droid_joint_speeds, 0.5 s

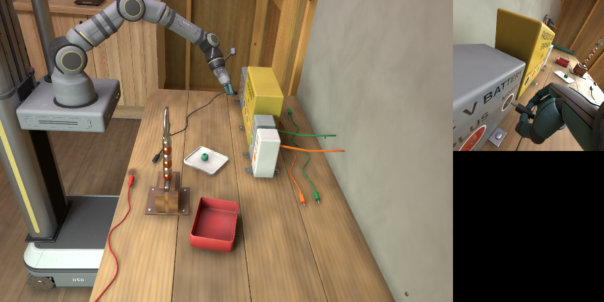R joints -30 50 -14 73 -41 56 141, 628 75 48, 45 1 -89, 4 -100 0, 4, tips 17 26 91, 16 48 92, 5 38 52. Torso joints 518. Base. Camera 487 -1123 644, 9 81 -58, 100 -6 8

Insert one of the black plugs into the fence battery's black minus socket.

[0.02, 0.05, 0.01, -0.09, 0.02, 0.02, -0.04, 1.00, -0.003, -0.001, 0.000, 0.000, -0.001, -0.002, 0.000, 0.000, 0.000, 0.000, 0.000, 0.000, 0.000]
